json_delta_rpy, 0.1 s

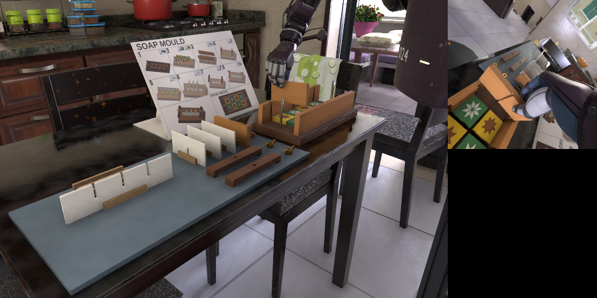R 226 -539 914, 1 -2 -100, 58 82 -1, 8, tips 14 27 105, 18 48 106, 3 47 105, -11 44 102, -23 43 92. Base. Camera 349 471 1166, 4 -91 -42, -100 -4 -1

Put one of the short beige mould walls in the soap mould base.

{"arm": {"position": {"x": 0.0, "y": 0.6, "z": -2.1}, "rotation": {"roll": -0.3, "pitch": 0.6, "yaw": 0.0}, "grip": 0.00}}
